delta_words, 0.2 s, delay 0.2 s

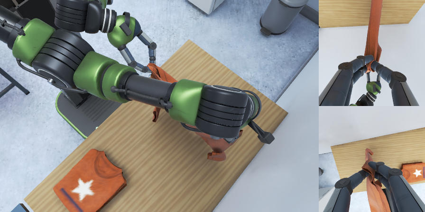R 184 611 159, 13 98 -12, -74 2 -67, 0, tips 0 -7 145, 12 0 146, -12 3 146. L -20 612 346, 60 57 -55, 73 -11 68, 0, tips 0 3 145, 12 -5 147, -12 -7 148. Base. Camera 1102, 0 94 35, 100 -1 0

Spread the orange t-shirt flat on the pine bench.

R left 1 near 1 tipaway 0t500532478i500474484m500474485 L left 1 near 1 tipaway 0t500468478i500527484m500529483 B500400499
